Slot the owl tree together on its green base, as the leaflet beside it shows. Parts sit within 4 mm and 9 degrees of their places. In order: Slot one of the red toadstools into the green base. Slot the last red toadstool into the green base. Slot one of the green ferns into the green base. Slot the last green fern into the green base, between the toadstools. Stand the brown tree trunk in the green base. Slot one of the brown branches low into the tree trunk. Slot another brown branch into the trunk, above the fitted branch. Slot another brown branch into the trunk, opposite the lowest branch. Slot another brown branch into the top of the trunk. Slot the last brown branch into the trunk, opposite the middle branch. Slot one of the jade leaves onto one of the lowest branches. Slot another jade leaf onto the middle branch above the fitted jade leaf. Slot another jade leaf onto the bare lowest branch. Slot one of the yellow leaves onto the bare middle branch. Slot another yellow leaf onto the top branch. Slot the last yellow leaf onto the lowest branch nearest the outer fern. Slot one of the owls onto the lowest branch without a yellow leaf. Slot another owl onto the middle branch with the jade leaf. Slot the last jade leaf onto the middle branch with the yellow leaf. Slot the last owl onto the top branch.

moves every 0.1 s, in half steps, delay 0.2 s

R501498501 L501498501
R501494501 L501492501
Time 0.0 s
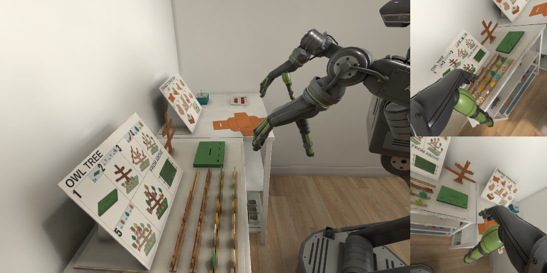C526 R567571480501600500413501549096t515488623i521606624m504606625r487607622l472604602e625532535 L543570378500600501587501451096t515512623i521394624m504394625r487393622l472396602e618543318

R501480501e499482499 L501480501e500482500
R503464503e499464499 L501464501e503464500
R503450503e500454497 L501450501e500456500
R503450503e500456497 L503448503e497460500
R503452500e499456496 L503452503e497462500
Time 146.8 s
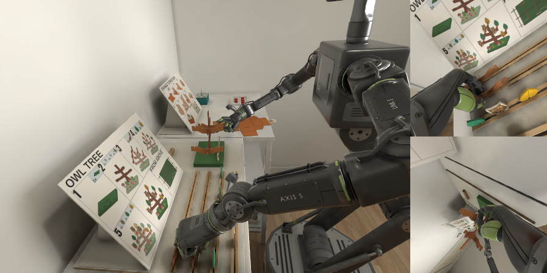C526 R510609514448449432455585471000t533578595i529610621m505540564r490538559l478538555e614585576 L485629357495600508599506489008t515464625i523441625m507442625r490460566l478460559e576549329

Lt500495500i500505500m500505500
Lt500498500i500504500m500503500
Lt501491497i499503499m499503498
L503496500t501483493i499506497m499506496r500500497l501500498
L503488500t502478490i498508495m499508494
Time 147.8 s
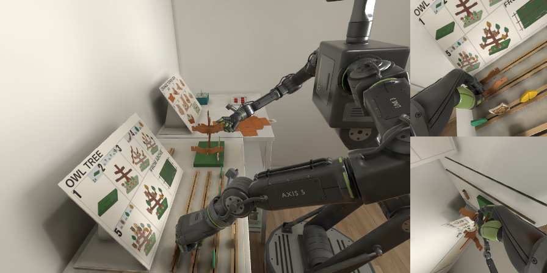C526 R510609514448449432455585471000t533578595i529610621m505540564r490538559l478538555e614585576 L485624356495600508599506489000t515458624i524446625m506446625r490460562l479460556e578548328

L503486500i497510496r500500497l500499498
hold
hold
Lr499499498l500499498
L501494501
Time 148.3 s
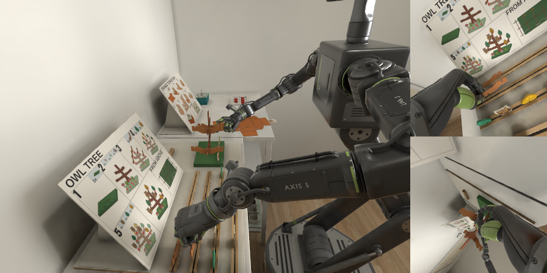C526 R510609514448449432455585471000t533578595i529610621m505540564r490538559l478538555e614585576 L485620356495600508599506489000t515459624i523446625m506446625r491460558l479459553e579547327

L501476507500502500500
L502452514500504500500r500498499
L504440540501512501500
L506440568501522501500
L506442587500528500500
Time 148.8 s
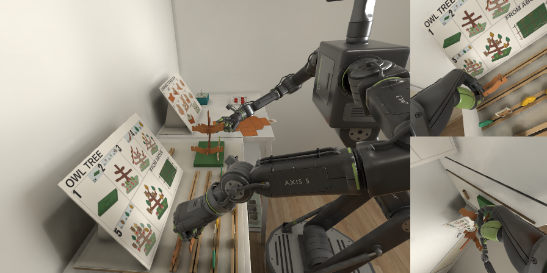C526 R510609514448449432455585471000t533578595i529610621m505540564r490538559l478538555e614585576 L485613359495599509599506487000t515459624i523446625m506446625r490459556l478458552e580546327

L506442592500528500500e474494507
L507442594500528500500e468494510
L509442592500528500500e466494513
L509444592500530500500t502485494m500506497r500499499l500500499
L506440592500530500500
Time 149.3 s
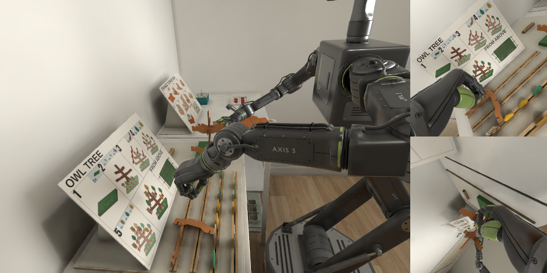C526 R510609514448449432455585471000t533578595i529610621m505540564r490538559l478538555e614585576 L487598382497599510592507462000t515454622i523448625m505450623r490458556l478458551e574545329

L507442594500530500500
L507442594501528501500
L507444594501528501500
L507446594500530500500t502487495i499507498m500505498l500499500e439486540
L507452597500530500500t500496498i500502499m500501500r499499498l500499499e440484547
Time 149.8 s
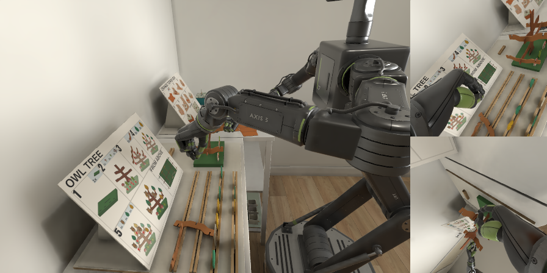C526 R510609514448449432455585471000t533578595i529610621m505540564r490538559l478538555e614585576 L488583407499599510579507439000t515454623i523448625m506449624r490457555l478458551e561543336

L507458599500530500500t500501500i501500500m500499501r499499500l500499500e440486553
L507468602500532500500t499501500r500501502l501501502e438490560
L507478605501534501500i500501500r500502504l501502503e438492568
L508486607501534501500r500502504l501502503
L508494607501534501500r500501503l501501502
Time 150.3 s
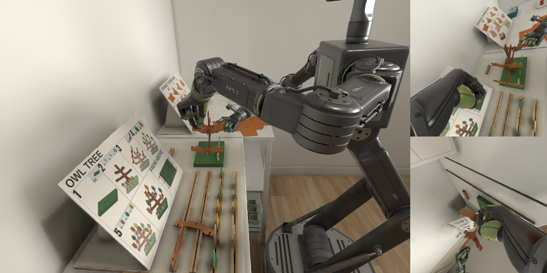C526 R510609514448449432455585471000t533578595i529610621m505540564r490538559l478538555e614585576 L490573434502600510557507418000t515456623i524447625m506448625r490457556l478458551e544540351

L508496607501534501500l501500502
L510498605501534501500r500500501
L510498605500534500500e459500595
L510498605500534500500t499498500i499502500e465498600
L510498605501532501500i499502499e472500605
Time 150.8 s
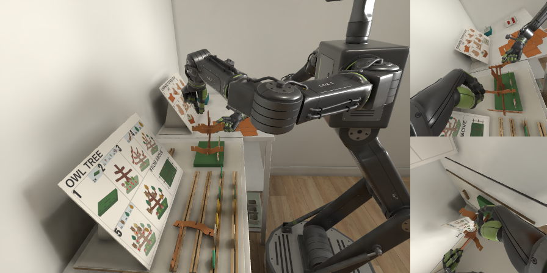C526 R510609515448449432455585471000t533578595i529610621m505540564r490538559l478538555e614585576 L491572463504599509528508404000t515456623i524447625m506448625r490459560l479459554e530540375

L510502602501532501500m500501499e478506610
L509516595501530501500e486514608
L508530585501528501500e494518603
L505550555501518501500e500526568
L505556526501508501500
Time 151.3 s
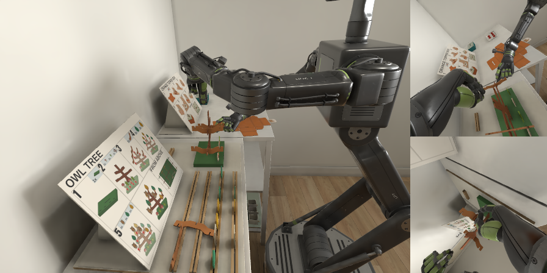C526 R510609515448449432455584471000t533578595i529610621m505540564r490538559l478538555e614585576 L493574491507599508499508400000t515456624i524447625m506448624r490459560l479459555e526542403

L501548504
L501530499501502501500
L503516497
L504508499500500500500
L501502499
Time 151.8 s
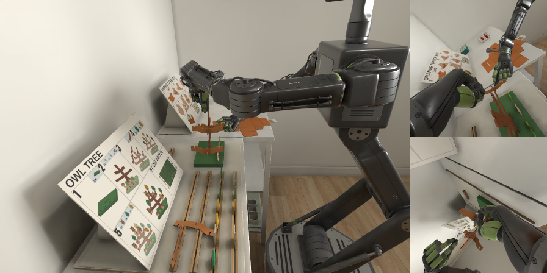C526 R510609515448449432455585471000t533578595i529610621m505540564r490538559l478538555e614585576 L493586497507599508491508401000t515456624i524447625m506448624r490459560l479459555e526548407

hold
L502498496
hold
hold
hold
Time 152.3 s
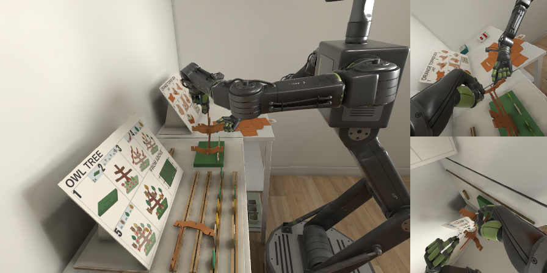C526 R510609515448449432455585471000t533578595i529610621m505540564r490538559l478538555e614585576 L494587497507599508492508401000t515456624i524447625m506448624r490459560l479459555e526549407

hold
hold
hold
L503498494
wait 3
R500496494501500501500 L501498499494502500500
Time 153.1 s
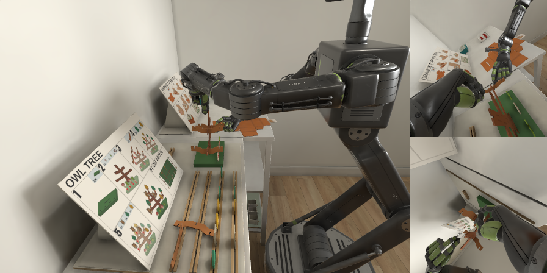C526 R510609515448449432455584471000t533578595i529610621m505540564r490538559l478538555e614585576 L494587497507599508492508401000t515456624i524447625m506448624r490459560l479459555e526549407

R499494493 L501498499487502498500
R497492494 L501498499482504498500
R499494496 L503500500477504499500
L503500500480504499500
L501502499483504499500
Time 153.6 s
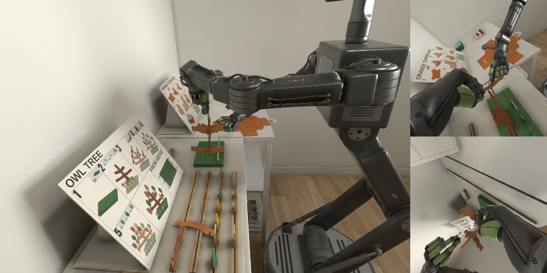C526 R509608514448449431455584471000t533578595i529610621m505540564r490538559l478538555e613585576 L494588497508600495489496401000t515456624i524447625m506448624r490459560l479459555e526545414

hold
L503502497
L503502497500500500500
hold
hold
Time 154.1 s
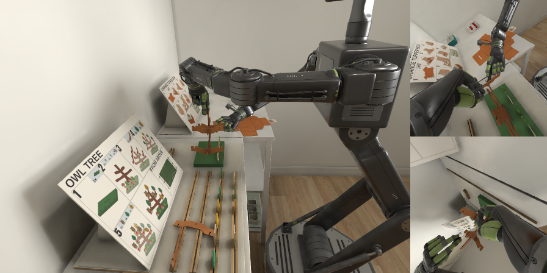C526 R509608514448449431455584471000t533578595i529610621m505540564r490538559l478538555e613585576 L494589497508599487487488402000t515456624i524447625m506448624r490459560l479459555e527544419

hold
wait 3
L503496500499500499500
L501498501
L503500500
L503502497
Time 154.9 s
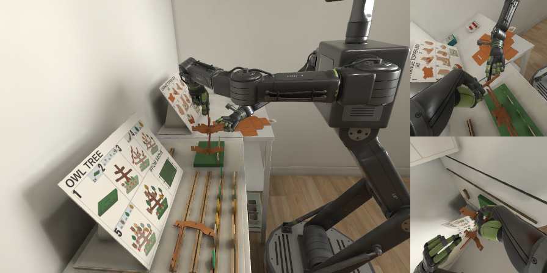C526 R509608514448449431455584471000t533578595i529610621m505540564r490538559l478538555e613585576 L494589497509599486487488402000t515456624i524447625m506448624r490459560l479459555e528544421

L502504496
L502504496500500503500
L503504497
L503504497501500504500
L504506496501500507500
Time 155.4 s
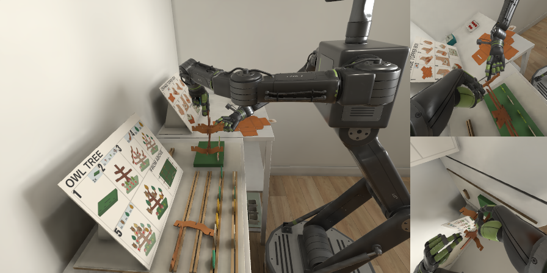C526 R509608514448449431455584471000t533578595i529610621m505540564r490538559l478538555e613585576 L494590497508599486487487402000t515456624i524447625m506448624r490459560l479459555e528544420

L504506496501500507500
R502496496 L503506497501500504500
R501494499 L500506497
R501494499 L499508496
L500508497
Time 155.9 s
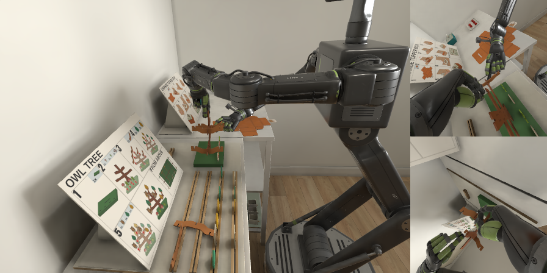C526 R509608514448449431455584471000t533578595i529610621m505540564r490538559l478538555e613585576 L494592497504599487488487402000t515456624i524447625m506448624r490459560l479459555e527545418

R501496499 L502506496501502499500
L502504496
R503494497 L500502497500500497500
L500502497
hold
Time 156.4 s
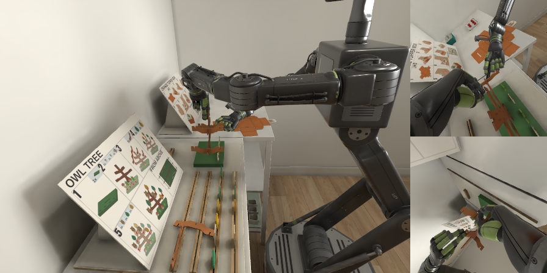C526 R509607514448449431455584471000t533578595i529610621m505540564r490538559l478538555e613585576 L493595497505599487487488402000t515456624i524447625m506448624r490459560l479459555e527547419

R501500499 L500498497500500497500
R501502499 L500496497500500492500
R503506500 L501496499500500492500
R504508502 L503494497499500496500
R506506500
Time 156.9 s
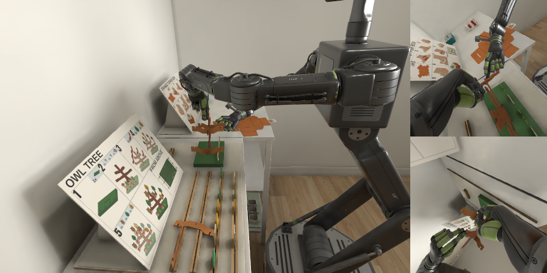C526 R509608514448449431455584471000t533578595i529610621m505540564r490538559l478538555e614585576 L493595497510599487486489402000t515456624i524447625m506448624r490459560l479459555e528547421

R504500499
hold
hold
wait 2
R516494515 L501498499500502500500t500499499i499501500m501500500r500500501
R530490532501498501500e520474519 Lt499505500i500497500m501496500r500500502l500500502
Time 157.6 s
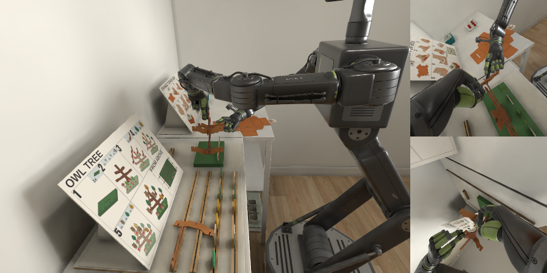C526 R510609515448449431455584471000t533578595i529610621m505540564r490538559l478538555e614585576 L493594497510599486486488402000t515456624i524447625m506448624r490459560l479459555e528547422

R535482547504494504500 Lt499511501i500493501m500492501r500499503l500500503
R530476551505490509500 Lt499512501i501491500m500491501r500499503
R510484537511484515500 L502496496500498500500i500493500r500500502
R488492522515478519500 L500494494r500500502l500500501
R475496512515476522500 L496482496t501502500r500501501l500501501
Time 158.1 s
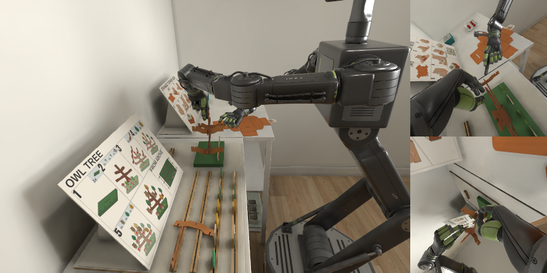C526 R517606525454449427453583471000t533578595i529610621m505540564r490538559l478538555e618578580 L493594497510599486486488402011t514466625i524440625m506440625r490458563l478459557e528547422

R474498510515474522500 L490468498m500499500r500501501
R475498512516474520500 L486454497r500501501
R477498513516476520500 L484448485501496501500l501501501e501468504
R475498512515476522500 L485460451503484503500r500501501e484480444
R476496509515476522500 L487480415503474503500
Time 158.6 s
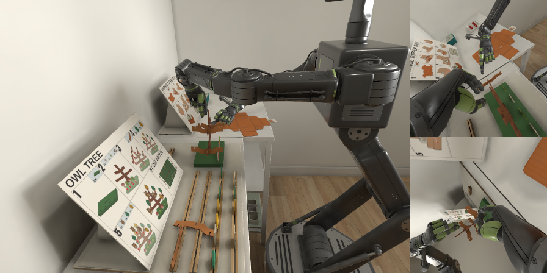C526 R511606529483454413444577470000t533578595i529610621m505540564r490538559l478538555e603581576 L490587497511599487487488402016t515469624i524438625m506438626r490459565l478460559e528542424

R476496506516476520500 L488498392503468503500e487506365
R476494509516476520500 L490502389504464504500
R477496510515476522500 L492506396503466503500
R480496508513478520500 L491510402503468503500
R482500489511482515500 L491514405503470503500
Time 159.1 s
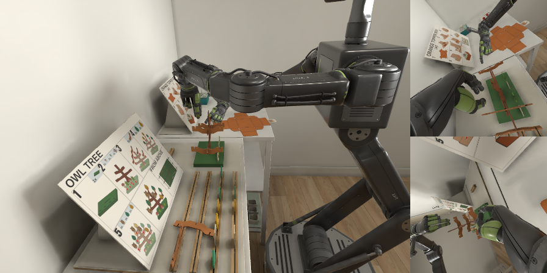C526 R505606532512466407436570467000t533578595i529610621m505540564r490538559l478538555e583580566 L486584473510599492514491401016t515469624i524438625m506438626r490460566l479461559e526542390

R486504470507488510500 L493518403503470503500e529504411
R492506461 L491522399503468503500e533502412
R498506469 L490524395503468503500e540504414
R501502483 L490524395503466503500
R502498493 L492524396503466503500
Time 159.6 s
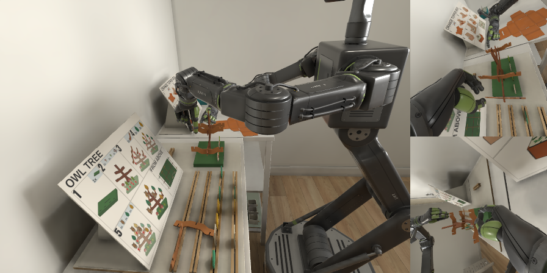C526 R501608528526474407434565463000t533578595i529610621m505540564r490538559l478538555e572578557 L483589447509600497542494410016t515469624i524438625m506438626r490460566l479461559e535544365

L490526395503466503500
L489526396503466503500
L489526396501466504500
L492526396503468506500
L492524396504468504500
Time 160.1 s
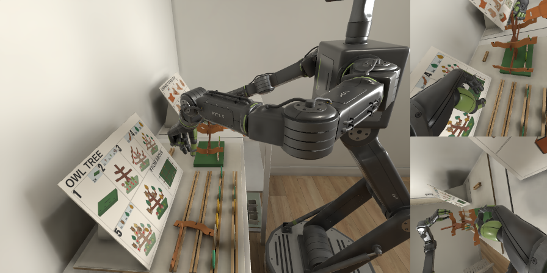C526 R501608526526474407434565464000t533578595i529610621m505540564r490538559l478538555e572578557 L480597419506600503569498427016t515469624i524438625m506438626r490460566l479461559e549547346

L492524396503466503500e547500462
L489526396503466503500e540494469
L489526399503466503500
L490526398503466503500
L490524398501466504500
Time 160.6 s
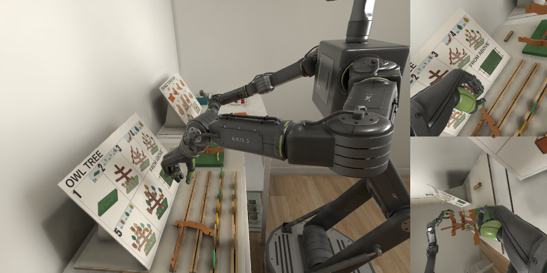C526 R501608526526474407434565464000t533578595i529610621m505540564r490538559l478538555e572579557 L476604390501600507588502452016t515469624i524438625m506438626r490460566l479461559e562547336

L491524399501466504500
L493524406503468503500
L492526420503474503500
L494530440500480503500
L498530469499488501500
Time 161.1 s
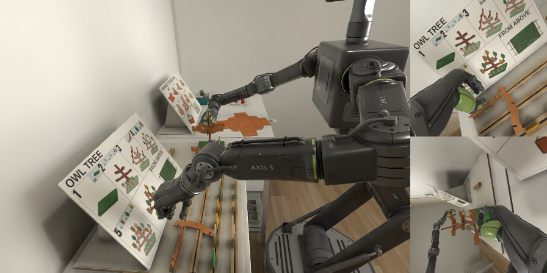C526 R501608526526474407434565464000t533578595i529610621m505540564r490538559l478538555e572578557 L473612364496600509598506481016t515469624i524438625m506438626r490460566l479461559e569548332

L502528490
L501514501
hold
hold
hold
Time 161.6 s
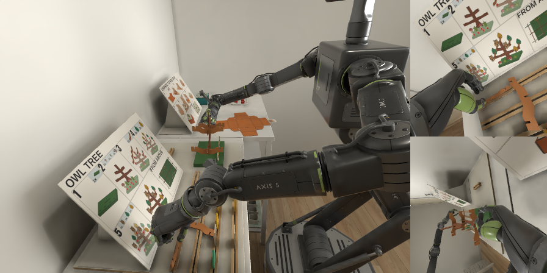C526 R501608526526474407434565464000t533578595i529610621m505540564r490538559l478538555e572578557 L472618357495599509599506488016t515469624i524438625m506438626r490460566l479461559e569550332

hold
R504498502
R506500503 L503498506
hold
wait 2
L504512499501500501500
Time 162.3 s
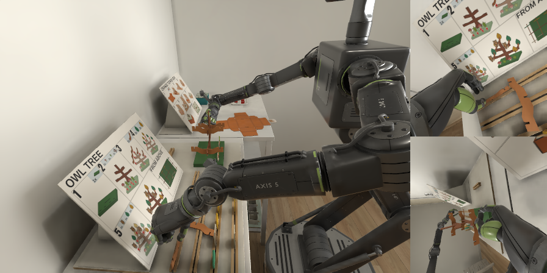C526 R501609526526474407434565464000t533578595i529610621m505540564r490538559l478538555e573579557 L472618358495599509599506488016t515469624i524438625m506438626r490460566l479461559e569550332

L504528496
L504538496
L504536502
L503528503
L503520500
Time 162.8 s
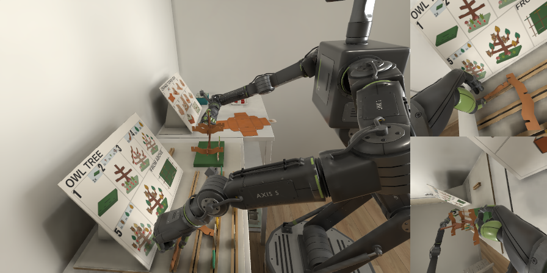C526 R501609526526474407434565464000t533578595i529610621m505540564r490538559l478538555e573579557 L473626357494599509599507488016t515469624i524438625m506438626r490460566l479461559e568552333

R504496502 L501508501
L503500503
hold
hold
hold
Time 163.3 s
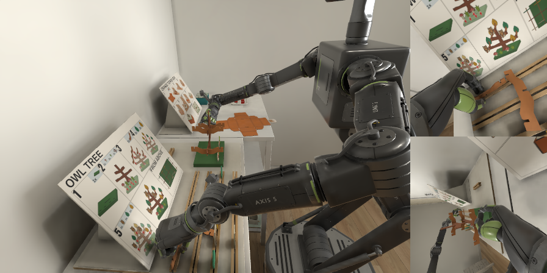C526 R501608526526474407434565464000t533578595i529610621m505540564r490538559l478538555e573579557 L473629357494599509599507488016t515469624i524438625m506438626r490460566l479461559e567553333

Lt500495500i500504500m500506500
hold
Lt500495500i500505500m500506500
Lt500495500i500505500m500506500
Lt500495500i500505500m500506500
Lt500495500i500505500
Lt500499500i500505500m500501499
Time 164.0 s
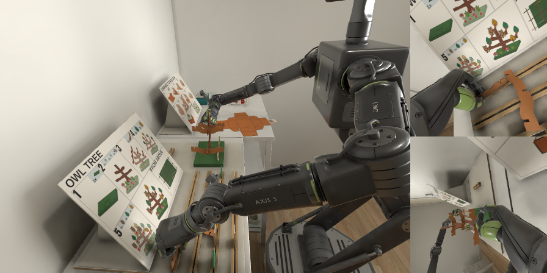C526 R501608526526474407434565464000t533578595i529610621m505540564r490538559l478538555e573579557 L473629357494599509599507489003t515463625i524444625m506445626r490460566l479461559e567553333

Lt501493497i499503499m499505497
Lt501485494i498505497m499508495r500500497l500500498
Lt502478491i498507496m499511495l501500497
Lt502480492m499510495r500500497
Li498508497r500500497l501499497
